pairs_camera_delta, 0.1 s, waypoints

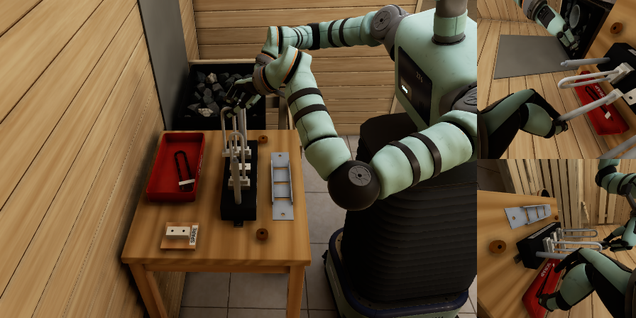R 20 -166 1169, -56 59 58, -6 67 -74, 29, tips 12 11 104, 12 67 105, 6 37 62. L -27 -112 957, -60 76 25, 45 57 -69, 0, tips 13 -32 105, 15 -40 104, 6 -37 53. Base. Camera 791, -5 -75 -66

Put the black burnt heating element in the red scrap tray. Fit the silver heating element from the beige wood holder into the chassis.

R: position x=+53 y=+27 z=-21 rotation rx=-0.2 ry=-0.4 rz=+0.0 grip=-1 thumb thumb_x=+0 thumb_y=+0 thumb_z=+0 index index_x=+0 index_y=+0 index_z=+0 middle middle_x=+0 middle_y=+0 middle_z=+0 | L: position x=+13 y=+3 z=+1 rotation rx=+0.7 ry=+0.1 rz=-0.6 thumb thumb_x=+4 thumb_y=-16 thumb_z=-6 index index_x=+2 index_y=+10 index_z=-4 middle middle_x=+0 middle_y=+0 middle_z=+0 | base forward=+0 left=+0 turn_left=+0.0
